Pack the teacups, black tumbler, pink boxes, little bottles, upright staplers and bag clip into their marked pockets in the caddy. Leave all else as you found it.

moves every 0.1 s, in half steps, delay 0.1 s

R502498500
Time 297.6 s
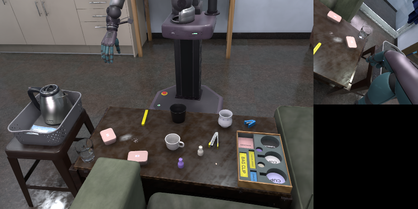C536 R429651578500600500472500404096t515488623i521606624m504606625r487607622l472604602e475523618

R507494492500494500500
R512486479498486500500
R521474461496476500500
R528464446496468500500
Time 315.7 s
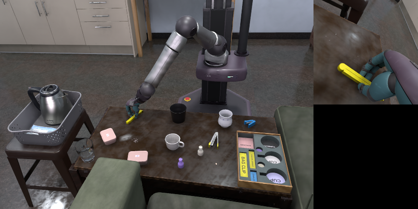C536 R448723536500600500419500558011t515534624i523560625m506560625r490540561l479539554e525602538

R521418484500496502500e542444523
R543406467500494502500r500501497l500501498e560436525
R566410447502492502500e571438519
R583424436502490502500e575446512
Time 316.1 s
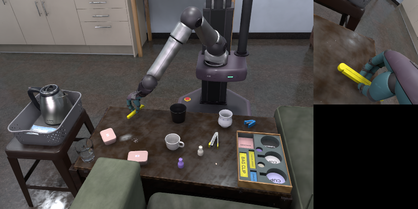C536 R453711532499600500417499556011t515534624i523560625m506560625r491541558l479540552e531595541

R594444427502490502500r499501499l500501499e574458503
R598458423502490502500e570468499
R600468421502490502500e564478497
R602474419502490502500r500501499l500501500e561484494
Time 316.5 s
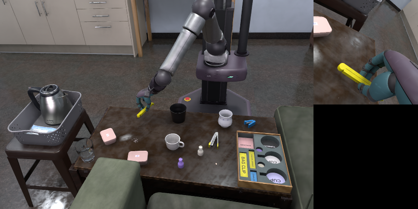C536 R469701519497600501414497551011t515534624i523560625m506560625r490542557l478541551e544587543

R604482417500490502500e557490490
R604486417500492502500e553496488
R604492417500490502500e549502484
R604494417502490502500e546506481
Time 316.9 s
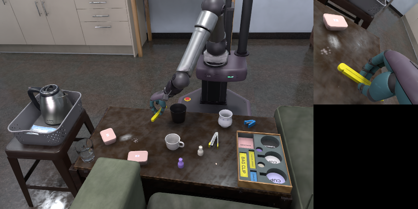C536 R487698505496600501411496546011t515534624i523560625m506560625r490543556l478542551e555584541

R604498417502490502500e544510477
R604500417502490502500e542514475
R604504417500490502500e542518471
R604506417500490500500e540522469
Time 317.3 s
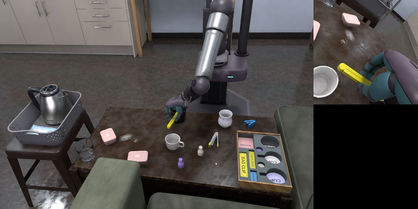C536 R505697490494600502409493540011t515534624i523560625m506560625r490543556l478542551e563586538

R604508419500492500500e541528467
R602508419502490502500
R604510419502490502500
R602512417502490502500
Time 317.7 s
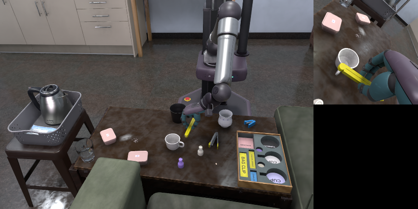C536 R526699473492600503406492534011t515534624i523560625m506560625r490543556l478542551e572592530

R602514417500490502500
R602516419500490502500e545552459
R602518419500490502500e547558459
R602520419500490502500e547566457
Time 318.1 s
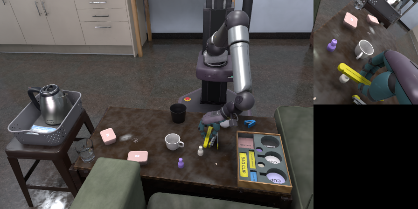C536 R544702459490600503405490529011t515534624i523560625m506560625r490543556l478542551e579601523

R602522419500490502500e543574457
R602526419500490502500
R600530421500490502500e527592456
R592532427500492502500
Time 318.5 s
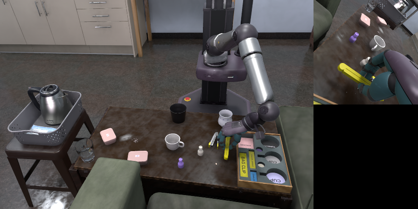C536 R562706444488599503403488523011t515534624i523560625m506560625r490543556l478542551e586615516

R575532441500494500500
R553530458t499512496r500501500
R528520478
hold
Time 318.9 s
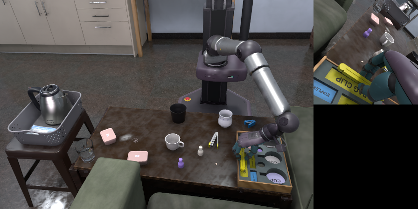C536 R573712436488599503403488520011t515534624i523560625m506560625r490543556l478542551e589627511

hold
R500498500
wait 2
R498506500
R496514500500500502500
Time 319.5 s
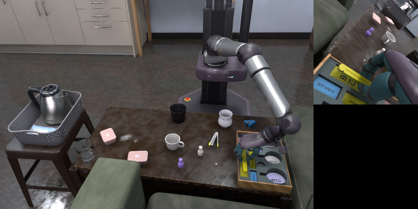C536 R574712435488599503403488520011t514534624i523560625m506560625r490543556l478542551e590630510

R496518500
R496516502t501509497i500496499m500494498
R498508500t500503499i500499499m500498499
R498504502t500499500i500501500m500501500
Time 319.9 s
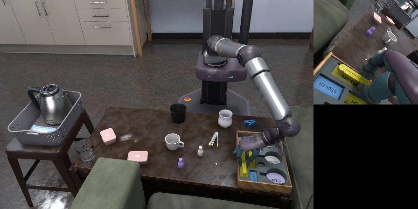C536 R573715435487599503403487520012t514534624i524560625m507560625r490543556l478542551e590632510

Rt500497500i500504500m500503500
R500500502t500497500m500503500
hold
hold
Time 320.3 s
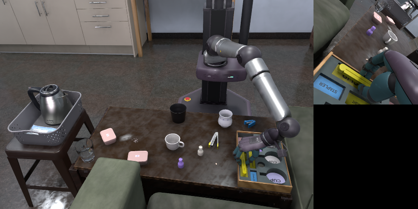C536 R573716435487599503403487520016t514532624i523562625m507563625r490543556l478542551e590632510

Ri500502501
R500496502t500497501
R500480504t500496501i500503501
R503464510498500500500t500491501i500508500m500506500r500499501l500499501
R512452531492494497500t500480500i500518500m500518500r500500503l500500503
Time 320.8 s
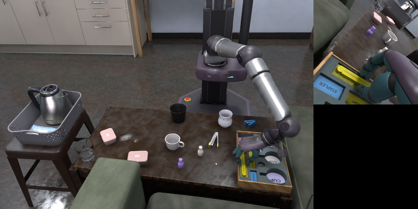C536 R573714435487599503403487520020t514529624i523565626m507564625r490543556l478542551e590630510

R522454558486488497500t501480500i500519500m500521500r500499504l500499504
R532462585480482495500r500497505e519358572
R537472601476476494500r500498505l501498504
R540482613472474494500r500499504
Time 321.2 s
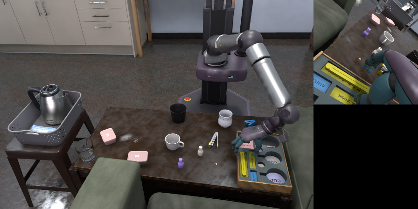C536 R577708442489599495402490515059t515510624i523583626m507584625r490542560l478541555e591614517

R541488621473472492500r500501503l501499503
R543494626471472492500r500500502
R543498626471470492500r500500502l500500502e533422599
R543504626471472492500
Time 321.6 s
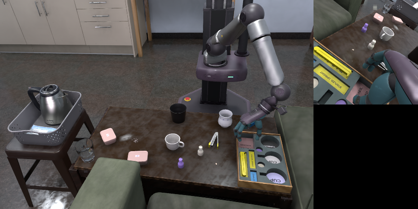C536 R584705461496597476400496499063t515508624i523585626m507586625r490541565l479539558e595593534

R543508626473472492500
R541510623473472492500
R541514621471472492500
R541518619471472492500
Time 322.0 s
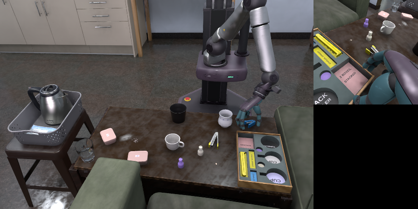C536 R594706485508590457402499480063t515508624i523585626m507586625r490541566l479539560e604582554

R540524613473474492500
R531528593478480494500
R523532566486488495500
R513524535
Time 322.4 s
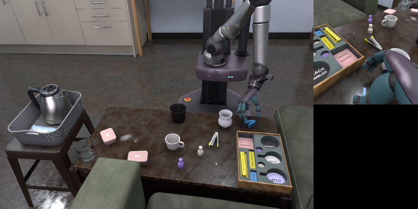C536 R601710503518582446406498466063t515508624i523585626m507586625r490541566l479539560e615585559

R505514514
hold
R500500502500500500500
hold
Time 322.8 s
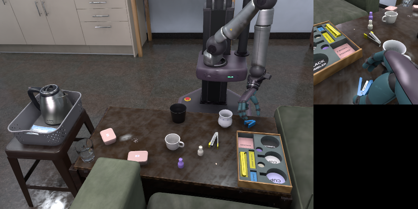C536 R602713506520581445406499465063t515508624i523585626m507586625r490541566l479539560e617587559

R500500502
R498520500500498500500e523520492
R496544500500494500500
R496558500
R498556502t500504500i500497500m500496500
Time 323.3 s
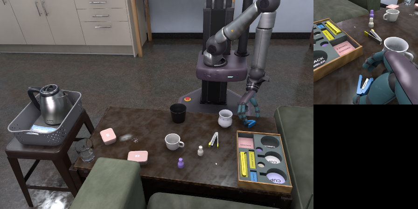C536 R602717506521581445407498463063t515508624i523585626m507586625r490541566l479539560e620590558

R500538502t500512500i500489500m500488500
R500520502t500512500m500488500
Rt500501500i500500499m500499500
Rt500505499i500498499m499496499r500500499l500500499
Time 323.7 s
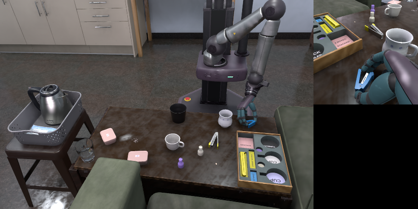C536 R601723506521581445407498462043t515518624i523575626m507577625r490541566l479539560e626597553

Rt501510498i500495499m499494499r500500497l501500497
Rt501514498i500492500m499492499
Rr500500497
Rt500510498m499490498r500500497l501500497
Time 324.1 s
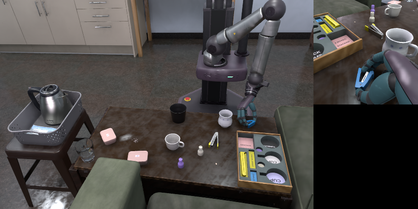C536 R601723506520581445407498462038t516522624i523573625m507577625r490541563l479539557e626598553

R500482500502498500500t500510498i500496499
R500456496504498502500r500500497
R497432484507494511500t500509499m499492499r500500497l500500498
R494426471515490519500t500508499i500498500m499494499l500500498
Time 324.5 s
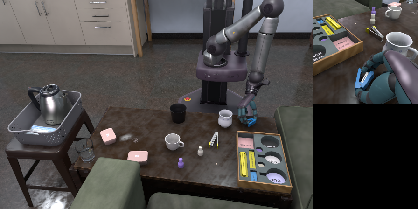C536 R602719506520582446408497461038t516521624i523572625m507575625r490540560l480539554e624595554

R489432455520486528500r500501497
R488440441522486532500i500499500l500501498
R487450429522484534500t499509499r499501498l500501499
R486460423524484534500
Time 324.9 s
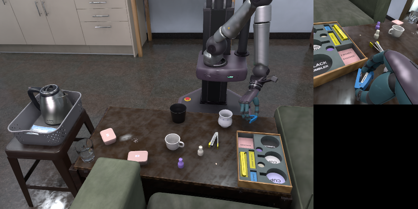C536 R600708498510590457412488454038t516521624i523572625m507575625r491541557l479540552e612583560

R484468419524482534500r499501499l500501499
R484476419524482534500
R484482417524482534500t499508499r500502499
R484486417524484534500t499507499l500501500
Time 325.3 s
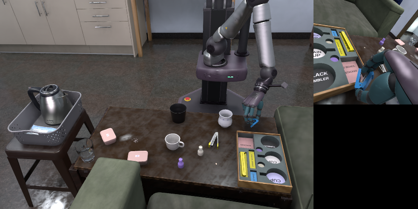C536 R597703484495596471421478442038t515521624i523572625m507575625r490542556l478541551e607582556

R484488417524484534500i501500500r500501500e503530454
R484492417524482534500m500495499r500500501l500500501
R484496417524482534500t499506499
R484498417524482534500
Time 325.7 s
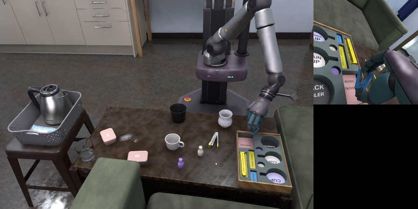C536 R593701469477596484433472431038t515520625i523572625m507575626r490543556l478542551e606586548

R484502417522484534500r500499501l501500501
R484502417522484534500
R484506417522484534500
R484508417524482534500e508562446
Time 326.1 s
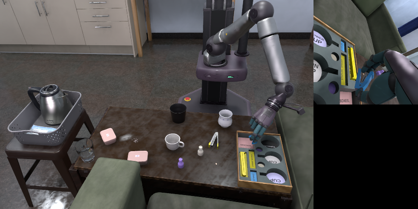C536 R589702453456590495448470420039t515520625i523572625m507575626r490542558l479541552e606597536

R484510419524482534500
R484512419524482534500t500507498m499494498
R484514419522484534500t500508498i500499500r500501499
R482518418522484534500t500509498m499493498l500500499
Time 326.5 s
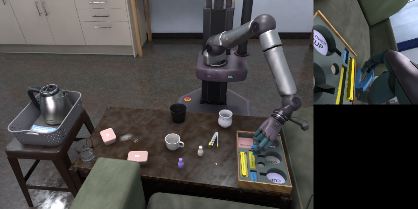C536 R586704438438579503463474411038t515521624i523572625m507575625r490542558l479541552e607609526

R484522421522484532500t500512498i500497500m499492498
R484526425522484532500r500500499
R485530435516486523500t500513498i500496500m499491498
R486534447511490517500i500496499
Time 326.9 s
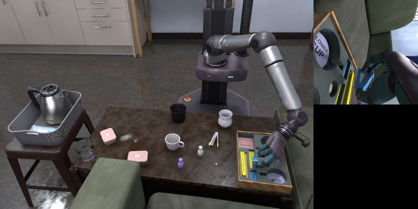C536 R583708424424565506475480405038t515521624i523572626m507575625r490543557l478541551e606625517

R490524467t500511498
Rt499507499i501499500m500494499
Rt499506499
Ri501500500
